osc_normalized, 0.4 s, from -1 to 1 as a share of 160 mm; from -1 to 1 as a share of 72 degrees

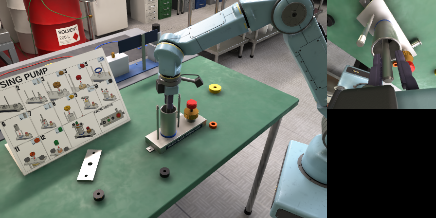R 577 152 162, 0 0 -100, 70 -72 0, 23. Base. Camera 241 816 693, 38 -71 -59, -88 -48 0

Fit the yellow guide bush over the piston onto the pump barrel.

[-0.005, 0.005, -0.001, 0.000, 0.000, 0.000, 0.36, 0.000, 0.000, 0.000]
